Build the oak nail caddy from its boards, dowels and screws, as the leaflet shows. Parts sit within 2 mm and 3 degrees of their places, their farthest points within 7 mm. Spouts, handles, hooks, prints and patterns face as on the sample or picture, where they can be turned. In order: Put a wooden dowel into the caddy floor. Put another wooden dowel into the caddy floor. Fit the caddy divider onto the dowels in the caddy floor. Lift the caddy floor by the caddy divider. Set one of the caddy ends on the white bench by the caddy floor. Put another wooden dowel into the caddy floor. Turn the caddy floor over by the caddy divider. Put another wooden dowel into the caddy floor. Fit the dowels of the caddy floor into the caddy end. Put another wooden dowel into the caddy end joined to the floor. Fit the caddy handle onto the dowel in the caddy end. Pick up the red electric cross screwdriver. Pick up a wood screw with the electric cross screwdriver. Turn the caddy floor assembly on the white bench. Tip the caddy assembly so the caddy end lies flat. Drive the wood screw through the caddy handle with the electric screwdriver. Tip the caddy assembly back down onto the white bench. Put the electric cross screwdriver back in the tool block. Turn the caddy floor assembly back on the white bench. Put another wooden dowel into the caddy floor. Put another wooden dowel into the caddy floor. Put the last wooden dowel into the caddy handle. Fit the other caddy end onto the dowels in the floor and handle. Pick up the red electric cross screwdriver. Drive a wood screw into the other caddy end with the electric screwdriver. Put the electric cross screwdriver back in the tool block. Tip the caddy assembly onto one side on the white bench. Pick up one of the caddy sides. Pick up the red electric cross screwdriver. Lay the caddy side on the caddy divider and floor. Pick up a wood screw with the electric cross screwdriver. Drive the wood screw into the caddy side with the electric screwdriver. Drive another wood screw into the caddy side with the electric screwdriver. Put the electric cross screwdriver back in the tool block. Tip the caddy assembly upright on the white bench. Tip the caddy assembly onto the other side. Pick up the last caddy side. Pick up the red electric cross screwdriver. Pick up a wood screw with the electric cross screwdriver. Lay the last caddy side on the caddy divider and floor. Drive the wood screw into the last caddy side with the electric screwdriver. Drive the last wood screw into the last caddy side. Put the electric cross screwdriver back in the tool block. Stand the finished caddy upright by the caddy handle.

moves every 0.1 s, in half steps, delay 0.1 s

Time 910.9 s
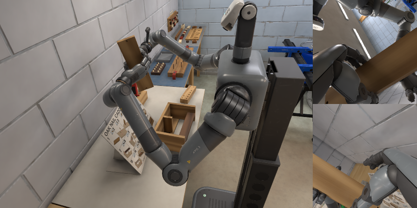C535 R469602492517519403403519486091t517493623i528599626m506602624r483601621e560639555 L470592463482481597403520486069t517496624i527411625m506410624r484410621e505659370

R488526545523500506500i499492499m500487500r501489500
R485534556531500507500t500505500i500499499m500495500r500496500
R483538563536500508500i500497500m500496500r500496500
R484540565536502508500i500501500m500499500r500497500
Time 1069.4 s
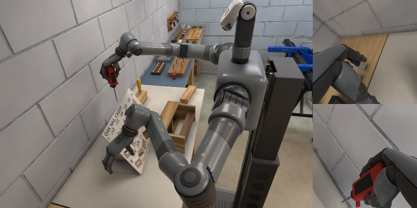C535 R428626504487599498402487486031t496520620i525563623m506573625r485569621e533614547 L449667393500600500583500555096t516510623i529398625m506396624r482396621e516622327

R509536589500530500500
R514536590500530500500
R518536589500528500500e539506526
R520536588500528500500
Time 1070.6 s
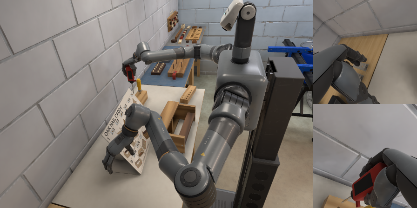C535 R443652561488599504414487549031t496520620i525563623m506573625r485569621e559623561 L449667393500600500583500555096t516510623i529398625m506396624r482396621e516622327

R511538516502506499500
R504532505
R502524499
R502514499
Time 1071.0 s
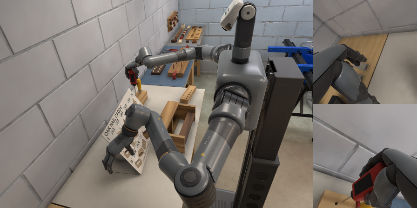C535 R445660564488599505416487552031t496520620i525563623m506573625r485569621e562625562 L449667393500600500583500555096t516510623i529398625m506396624r482396621e516622327

hold
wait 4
R499496498
Rt519550480m500479492
R501496498
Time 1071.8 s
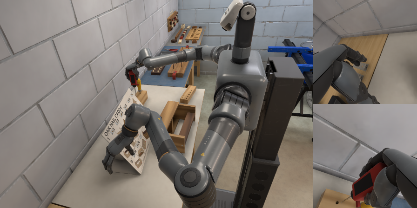C535 R445662564488599505416487552031t496520620i525563623m506573625r485569621e562625562 L449667393500600500583500555096t516510623i529398625m506396624r482396621e516622327

hold
hold
R499498498499502498500
R497502497
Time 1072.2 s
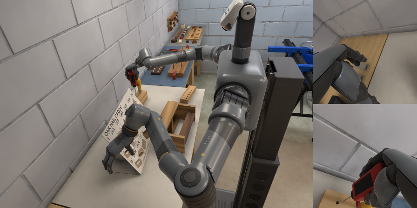C535 R445662564488599505416487552031t495520619i525562623m506573625r485569622e562625562 L449667393500600500583500555096t516510623i529398625m506396624r482396621e516622327

R494506495
R494508493
R494506495
R495504497
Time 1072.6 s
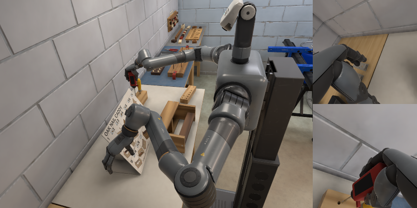C535 R443664563489599504416488553031t495520619i525562623m506573625r485569622e560627561 L449667393500600500583500555096t516510623i529398625m506396624r482396621e516622327

hold
hold
hold
R502500499
R502502499t521550481
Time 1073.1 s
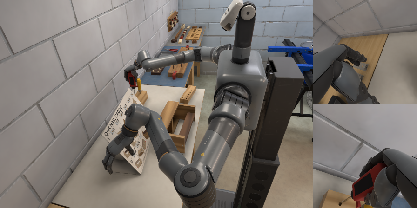C535 R443664563489599504416488553031t495520619i525562623m506573625r485569622e560627560 L449667393500600500583500555096t516510623i529398625m506396624r482396621e516622327

R501508498
R501512498
R502512499502500501500
R502512499
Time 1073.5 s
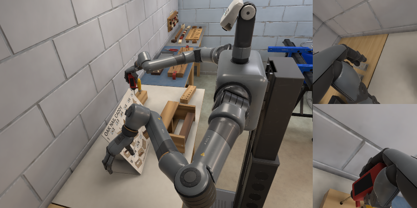C535 R443667563488599505416487553031t496520620i525562623m506573625r485569621e560628560 L449667393500600500583500555096t516510623i529398625m506396624r482396621e516622327

R502518499
R500526500
R500532500
R500536500
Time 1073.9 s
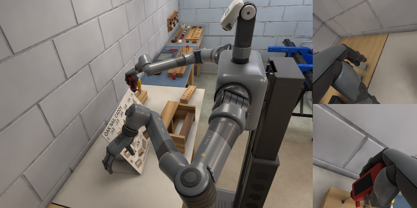C535 R443672563489599505416488553031t496520620i525562623m506573625r485569621e560630560 L449667393500600500583500555096t516510623i529398625m506396624r482396621e516622327

R500536500
R501534502
R501528502
R500522500
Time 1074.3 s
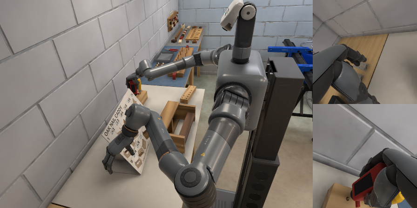C535 R443681563489599505416488553031t496520620i525562623m506573625r485569621e560634558 L449667393500600500583500555096t516510623i529398625m506396624r482396621e516622327

R500514500
R500506500
R500504500
hold
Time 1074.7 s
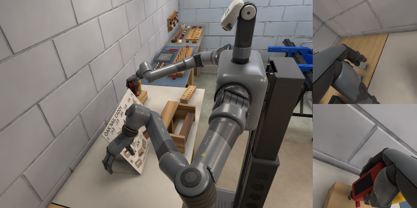C535 R443682563488599505416487553031t496520620i525562623m506573625r485569621e560635558 L449667393500600500583500555096t516510623i529398625m506396624r482396621e516622327

hold
R501506502500500500500t510528495i499487495m500489497r501496499
Rt501500500i500499500m500499500r500499500
Rt500499500i500501500m500501500r500501500
Rt500499500i500502500m500502500r500502500
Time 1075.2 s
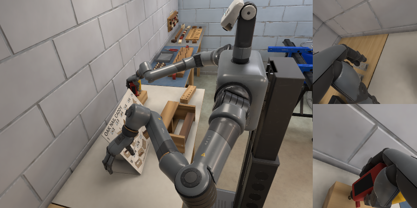C535 R443682563488599505416487553034t495517620i525563623m506573625r485569622e560635558 L449667393500600500583500555096t516510623i529398625m506396624r482396621e516622327

Rt501500500i500503500m500502500r500503500
Rt501499500i500503500m500503500r500503500
Rt510494502i501510501m500508500r499508500
Rt514491502i501516501m500515499r499512499
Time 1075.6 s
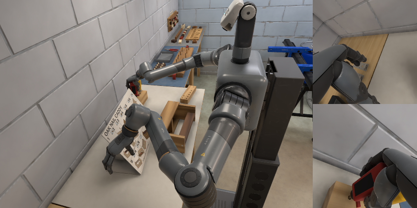C535 R443683563488599505416487553038t495516620i525565623m506576625r485572622e560635557 L449667393500600500583500555096t516510623i529398625m506396624r482396621e516622327

Rt521486503i502519501m500521498r499515499
Rt520489502i501514501m500515499r499510500
Rt509497501i501508500m500503500
Rt501502501m500495501r500501500
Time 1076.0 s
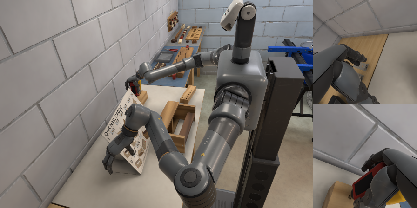C535 R443683563488599505416487553073t518502623i527586625m506597624r484588621e560635557 L449667393500600500583500555096t516510623i529398625m506396624r482396621e516622327

Rm500492501
Rt498502500
Rm500497500
Rt500501500
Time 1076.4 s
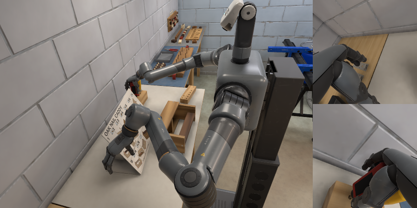C535 R443683563488599505416487553066t517505623i527588625m506588625r484588621e560635557 L449667393500600500583500555096t516510623i529398625m506396624r482396621e516622327

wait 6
R500498500
R500494500
R501486498
R503476497
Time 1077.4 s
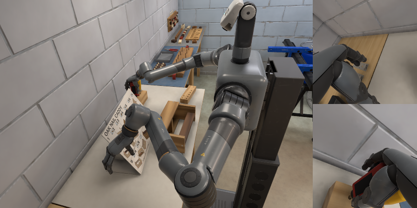C535 R443682563488599505416487553066t517505624i527588625m506588625r484588621e560635558 L449667393500600500583500555096t516510623i529398625m506396624r482396621e516622327

R504460499e503478510
R506444498e504470513
R507428496
R507418494
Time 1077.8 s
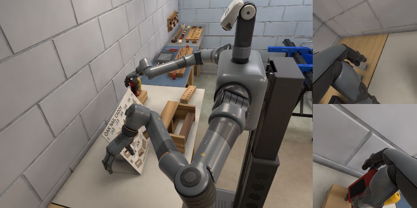C535 R444672562488599505416487553066t517505624i527588625m506588625r484588621e561629560 L449667393500600500583500555096t516510623i529398625m506396624r482396621e516622327

R505410496
R503404497
R501406498
R499414498e489462505
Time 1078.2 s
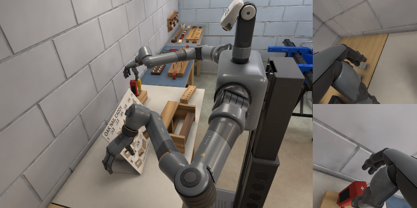C535 R445652561488599505416487553066t517505624i527588625m506588625r484588621e560622562 L449667393500600500583500555096t516510623i529398625m506396624r482396621e516622327

R500434500
R500456500
R500478500
R500492500
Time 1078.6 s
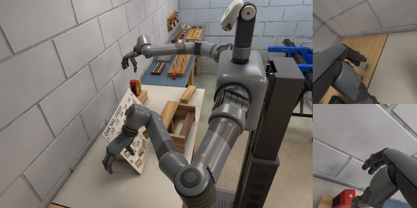C535 R445640561488599505416487553066t517505624i527588625m506588625r484588621e559617563 L449667393500600500583500555096t516510623i529398625m506396624r482396621e516622327

hold
hold
R500500500
hold
hold
R499502502
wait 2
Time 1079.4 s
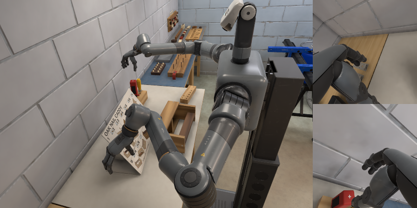C535 R445639561488599505416487553066t517505624i527588625m506588625r484588621e559617562 L449667393500600500583500555096t516510623i529398625m506396624r482396621e516622327

hold
B499500503
B498500514
B496500529
R499498496 L501500496 B494500545
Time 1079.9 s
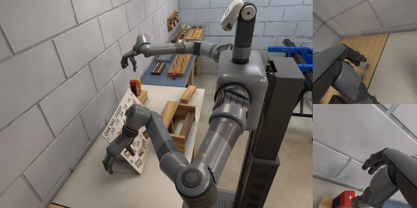C535 R444640560488599505415487552066t517505624i527588625m506588625r484588621e558618562 L450667391500600500583500556096t516510623i529398625m506396624r482396621e517622326

R498496492 B492500556
R500496492 L503500493 B490499565
R501498496 B489499570
B489499573
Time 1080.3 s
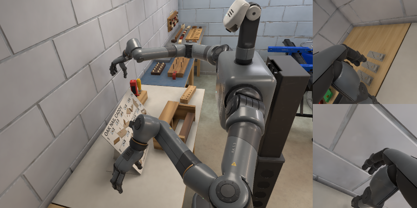C535 R427640530488599503407488535066t517505624i527588625m506588625r484588621e536618552 L464667365500600500571500571096t516510623i529398625m506396624r482396621e547621313

B490499572
B490499568
B491499561
B492499551
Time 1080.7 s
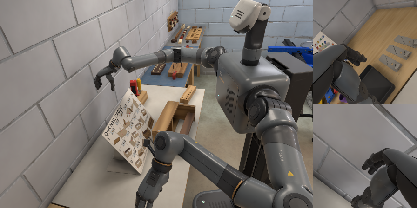C535 R415639492487599500402488515066t517505624i527588625m506588625r484588621e517618537 L487667340500600500554500584096t516510623i529398625m506396624r482396621e578621306

B494500539
R501500504 B496500525
R499502506 L497500503 B498500510
R498502508 L495500505 B494500504
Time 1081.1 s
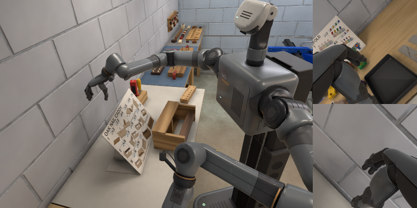C535 R413639473487599499401487504066t517505624i527588625m506588625r484588621e511618531 L500667329499600500545500589096t516510623i529398625m506396624r482396621e591621305

R499502506 B485500506
B473500513
B462499520
R515490498 B452499526
